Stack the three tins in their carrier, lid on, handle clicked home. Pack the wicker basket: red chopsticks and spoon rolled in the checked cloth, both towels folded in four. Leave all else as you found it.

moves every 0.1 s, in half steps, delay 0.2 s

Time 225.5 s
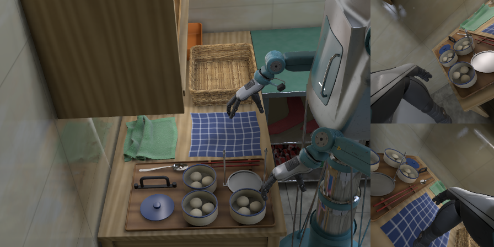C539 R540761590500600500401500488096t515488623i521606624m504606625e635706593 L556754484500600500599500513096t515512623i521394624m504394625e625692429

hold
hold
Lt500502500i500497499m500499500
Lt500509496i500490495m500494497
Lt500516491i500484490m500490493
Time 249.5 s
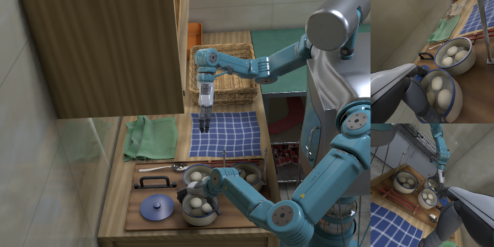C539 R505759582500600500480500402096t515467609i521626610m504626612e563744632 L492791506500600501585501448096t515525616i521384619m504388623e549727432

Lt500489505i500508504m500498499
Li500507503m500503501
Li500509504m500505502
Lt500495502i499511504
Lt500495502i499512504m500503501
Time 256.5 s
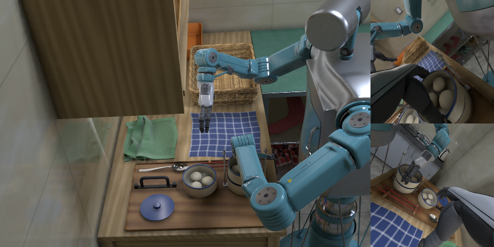C539 R505759582500600500480500402096t515467609i521626610m504626612e563744632 L533778536500600503497503400096t515519619i522389621m504391624e540720440

hold
hold
hold
hold
hold
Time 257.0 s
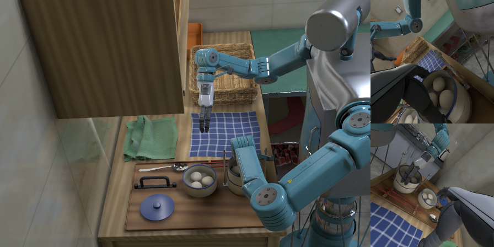C539 R505759582500600500480500402096t515467609i521626610m504626612e563744632 L533779536500600503497503400096t515520619i522389621m504391624e540720440

L500504500t500490503i499513504m501507501
Lt501500500i500500501m500501500
Lt500501499i500499499m500499499
Lt500502499i500500499m500499499
Lt499502499i500501500m500498499
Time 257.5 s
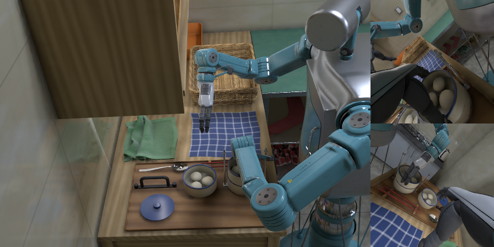C539 R505759581500600500480500402096t515467609i521626610m504626612e563744632 L533779536500600503497503400096t516521619i522385620m504389623e540721440

L500504497497500500500t497502499i500498498m500497498
Lt501506495i500492492m500490493
Lt500510492i499490489m500488492
Lt498507493i499492489
Lt499502498i499497497
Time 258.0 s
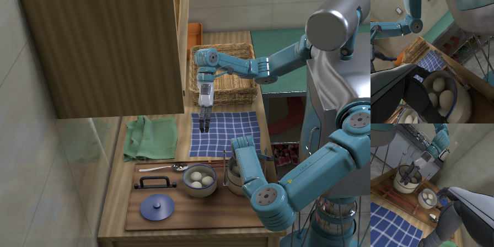C539 R505759582500600500480500402096t515467609i521626610m504626612e563744632 L533779536500600503497503400096t515527615i522380617m504383618e540721440

L500490500
L500474500i500502503m500500499
L500462500
L498458501
L498464484
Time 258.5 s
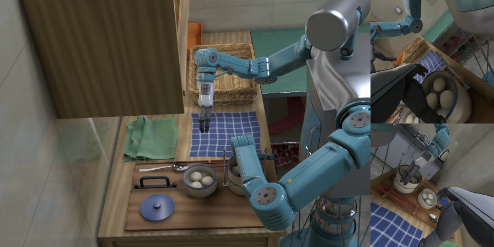C539 R505759582500600500480500402096t515467609i521626610m504626612e563744632 L533776536500600502497502400096t515531612i521376612m504376614e539718440

L498472457
L496476436498498501500
L496478429e531470441
L496480429497498500500e536468440
L496480429
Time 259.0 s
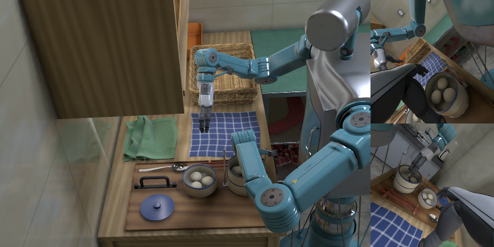C539 R505759581500600500480500402096t515467609i521626610m504626612e563744632 L533767526500600502498502400096t515531612i521376612m504376613e544712430

L496478429497496500500
L496480429
L497484445
L499492474
hold
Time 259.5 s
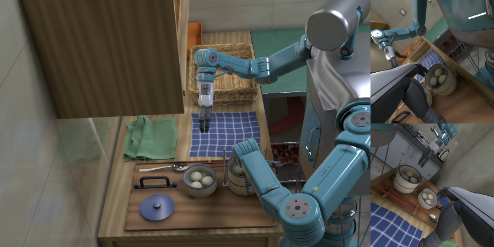C539 R505759581500600500480500402096t515467609i521626610m504626612e563744632 L532762507500600500500500400096t515531612i521376612m504376613e555706416

hold
hold
R491510474500496500500t500501502 L480492482500496500500
R482522451500494500500t500506504i500496502m500497501 L462482464500492500500
R477526440500494500500t500501502i500499502m500498502 L453476455500492500500
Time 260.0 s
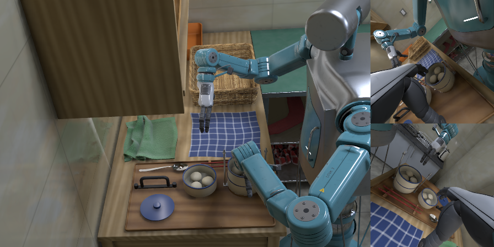C539 R505759581500600500480500402096t515467610i521626610m504626612e562744631 L531761506500600500500500400096t515531612i521376612m504376613e556706415

R478526442500494500500t500505503i500497502m500498501 L452476458500492500500
R478526442500492500500t500514507i500491504m500494502 L454476459500492500500
R478526442501492502500t500501500i500498501m500499500 L454476459500492500500
R478526442501494502500t500505503i500495503m500497502 L454478457500492500500
R479526444498494501500t500491495i500505498m500503499 L452476458500492500500
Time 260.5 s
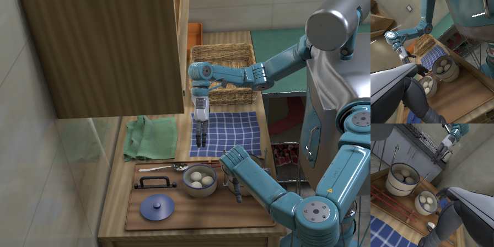C539 R499766566501600500487500401096t515477616i521619614m504621614e556744619 L519755494500600500508500400096t515531612i521376612m504376613e560702412

R486522446498494501500 L454476459500492500500
R492522451500494500500m500503499 L454476459498492501500
R496520454500496500500 L455478458498492501500e497484500
R496520454498496501500e490498475 L458478462500492500500
R496520454498496501500e486490481 L472486475
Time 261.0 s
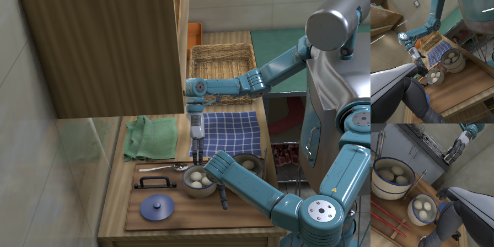C539 R495773552501600500492500400096t515470612i521623612m504624613e551744609 L507749483500600500515500401096t515531612i521376612m504376613e560700411

R494520455500496500500
R494520455500496500500
R497520458500496500500
R499512474
R500504490500498503500
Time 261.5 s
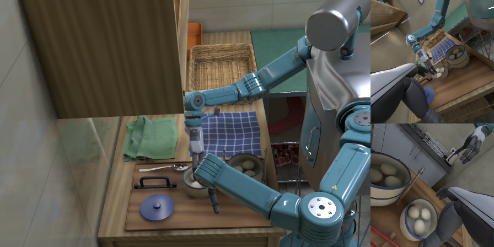C539 R494778539500600500496500400096t515469612i521623612m504624613e548743602 L502746479500600501518501402096t515531612i521376612m504376613e560699412

hold
R500500500500500500500
hold
hold
hold
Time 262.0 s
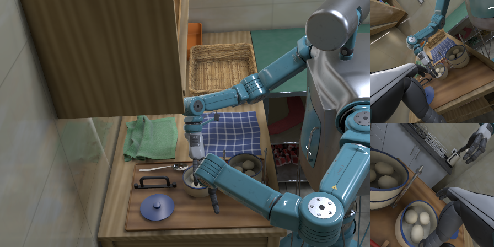C539 R494779537500600500497500400096t515469612i521623612m504624613e548743601 L502746479500600501518501402096t515531612i521376612m504376613e560699412

R500528500
R500554500
R500554500
R500536500
R500528500
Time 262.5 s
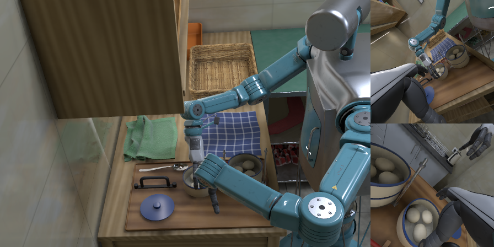C539 R494786537500600500497500400096t515469612i521623612m504624613e550744600 L502746479500600500518501402096t515531612i521376612m504376613e560699412

R501524502
R501516502
hold
hold
hold
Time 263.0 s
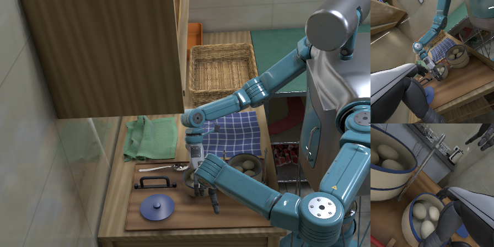C539 R494792537500600500497500400096t515469612i521623612m504624613e551745599 L502746479500600500518501402096t515531612i521376612m504376613e560699412

Rt500505504i500495504m500494505
Rt500510506i500490507m500489508
Rt500511507i500489508m500488508
Rt500500501i500489508m500487508
Rt500494496i500501499m500488505
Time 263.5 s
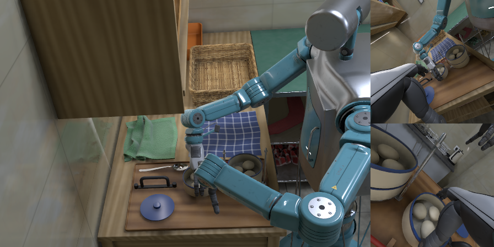C539 R494792537500600500497500400096t515474615i521617617m504617619e551745599 L502746479500600500518501402096t515531612i521376612m504376613e560699412

Rt500501499i500494502m500500499
R500504503t500516507i500489503m500501498
Rt501529511i499481506m500496499 L500500500
Rt501528510i499481505m500490501
Rt501527508i499478506m500487503
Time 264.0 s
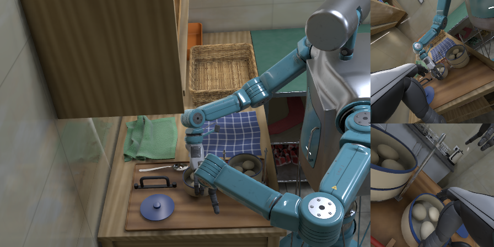C539 R494792537500600500497500400096t515476616i521612620m504611622e551745599 L502746479500600500518501402096t515531612i521376612m504376613e560699412

Rt501529507m500487503
hold
Rt500528507m501488502
hold
hold
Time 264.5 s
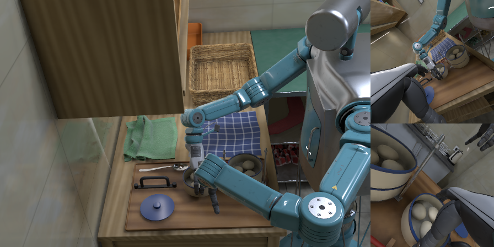C539 R494791537500600500497500400096t516480619i522611620m503609623e551745599 L502746479500600500518501402096t515531612i521376612m504376613e560699412

R500498500
R499492498t498526506i499478506m501486502
R499486498
R500480497
R502458499
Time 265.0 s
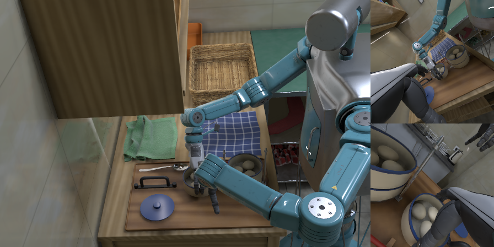C539 R493791537500600500497500400096t516481619i522611621m504610624e550745599 L502746479500600500518501402096t515531612i521376612m504376613e560699412

R503436500
R503422500
R503420500t499524505i498476506m501485502
R503422500
R503422500
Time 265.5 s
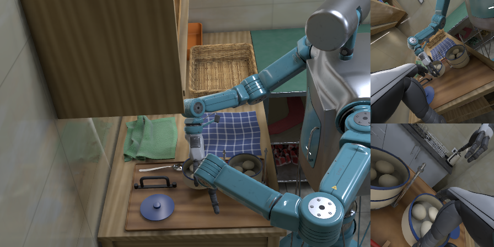C539 R494776537500600500497500400096t516481619i523612621m504610624e548742601 L502746479500600501518501402096t515531612i521376612m504376613e560699412

R503422500e479470508
R504424499e474460516
R509434499e478464518
R514442499e483470517
R517446500t498522505i497475506m502484502e487470519
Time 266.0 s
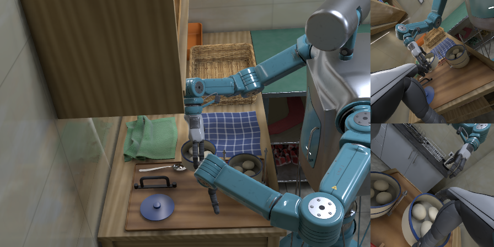C539 R495756537500600500497500400096t516482620i523612621m504610624e542733604 L502746479500600501518501402096t515531612i521376612m504376613e560699412

R519448499e489474515
R530462498
R540476498
R546480499
R549484499
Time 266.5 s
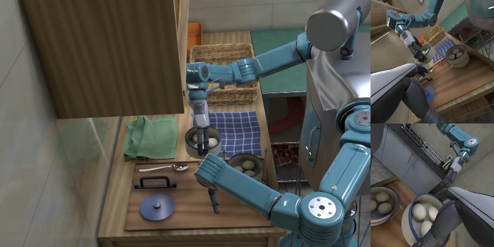C539 R501744537500600500497500400096t516481619i522612621m504610624e540729608 L502746479500600501518501402096t515531612i521376612m504376613e560699412

R550490498
R553496499497500500500
R554498500
R554498500
R553500499499498498500
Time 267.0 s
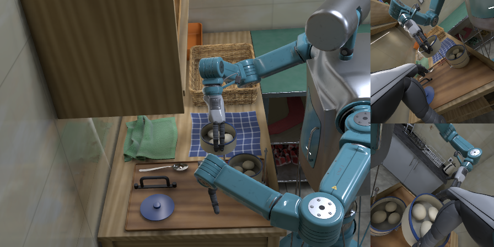C539 R515741536499600499497499400096t516481619i522612621m504610624e544733612 L502746479500600501518501402096t515531612i521376612m504376613e560699412

R552502497
R546504499497500500500t498521505
R539508499
R535510497
R532510497
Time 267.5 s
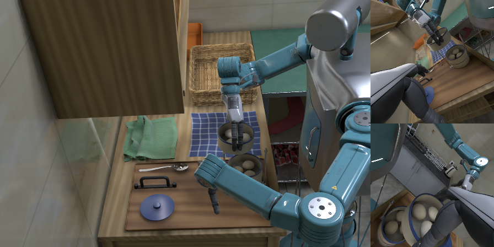C539 R528742536499600497497497400096t515481619i522612621m504610624e547738614 L502746479500600501518501402096t515531612i521376612m504376613e560699412

R519506499
R507502500502500499500
hold
hold
hold
